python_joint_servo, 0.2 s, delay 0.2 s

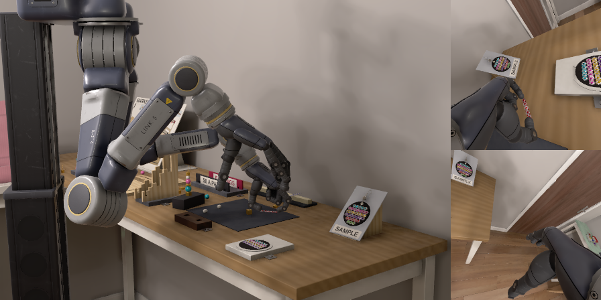R joints 95 24 -56 129 41 -103 -12, 348 -350 252, 0 0 -100, 100 0 0, 96, tips 15 -12 123, 21 106 124, 4 106 125, -13 107 122, -28 104 102. L joints 0 3 -3 95 15 -63 -25, 467 133 53, 0 0 -100, -90 43 0, 26, tips 16 -19 107, 16 -75 107, 6 -45 63, -10 -42 56, -22 -42 51. Torso joints 732. Base. Camera 182 -1493 528, 10 98 -18, 99 -11 -2
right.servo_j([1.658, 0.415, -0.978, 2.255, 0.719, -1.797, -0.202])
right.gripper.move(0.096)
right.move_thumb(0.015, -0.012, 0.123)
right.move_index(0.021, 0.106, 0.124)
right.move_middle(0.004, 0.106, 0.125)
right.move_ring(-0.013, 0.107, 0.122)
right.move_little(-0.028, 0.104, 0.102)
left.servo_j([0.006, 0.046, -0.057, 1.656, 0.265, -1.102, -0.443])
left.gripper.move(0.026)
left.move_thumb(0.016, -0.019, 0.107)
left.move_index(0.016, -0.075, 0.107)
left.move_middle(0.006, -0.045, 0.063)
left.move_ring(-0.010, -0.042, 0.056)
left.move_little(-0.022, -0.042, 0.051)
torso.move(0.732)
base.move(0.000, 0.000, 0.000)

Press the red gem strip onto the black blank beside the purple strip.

left.servo_j([-0.088, 0.008, -0.150, 1.682, 0.335, -1.122, -0.562])
left.gripper.move(0.011)
left.move_thumb(0.016, -0.024, 0.106)
left.move_index(0.017, -0.071, 0.106)
left.move_ring(-0.011, -0.042, 0.056)
left.move_little(-0.022, -0.042, 0.050)
